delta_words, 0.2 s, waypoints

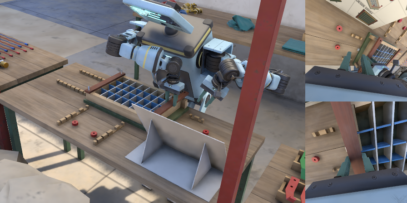R 141 868 1458, 0 100 0, -81 0 58, 35. L 269 752 1279, -36 90 25, -83 -43 35, 30. Base. Camera 960, 3 51 86, 100 -5 0

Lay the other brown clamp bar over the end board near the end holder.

R down 5 close 35 L up 1 tipaway 0 B500500500
